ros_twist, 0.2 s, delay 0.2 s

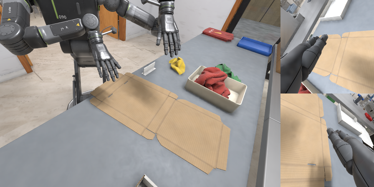R 373 181 131, 9 1 -100, 92 38 8, 30, tips 55 104 74, 27 144 97, 4 154 102, -18 144 97, -40 120 89. L 376 439 264, 0 0 -100, -100 0 0, 30, tips 56 -104 75, 27 -144 97, 5 -153 102, -18 -145 97, -40 -120 89. Base. Camera 933 202 526, -69 21 -69, 19 98 11

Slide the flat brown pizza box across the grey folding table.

right_twist: {linear: {x: -0.008, y: -0.002, z: -0.005}, angular: {x: 0.00, y: 0.03, z: -0.03}}
right_gripper: {position: 0.029}
right_thumb: {thumb_x: 0.000, thumb_y: 0.000, thumb_z: 0.000}
right_index: {index_x: 0.000, index_y: 0.000, index_z: 0.000}
right_middle: {middle_x: 0.000, middle_y: 0.000, middle_z: 0.000}
right_ring: {ring_x: 0.000, ring_y: 0.000, ring_z: 0.000}
right_little: {little_x: 0.000, little_y: 0.000, little_z: 0.000}
left_twist: {linear: {x: 0.000, y: 0.000, z: 0.000}, angular: {x: 0.00, y: 0.00, z: 0.00}}
left_gripper: {position: 0.029}
left_thumb: {thumb_x: 0.000, thumb_y: 0.000, thumb_z: 0.000}
left_index: {index_x: 0.000, index_y: 0.000, index_z: 0.000}
left_middle: {middle_x: 0.000, middle_y: 0.000, middle_z: 0.000}
left_ring: {ring_x: 0.000, ring_y: 0.000, ring_z: 0.000}
left_little: {little_x: 0.000, little_y: 0.000, little_z: 0.000}
cmd_vel: {linear: {x: 0.000, y: 0.000}, angular: {z: 0.00}}
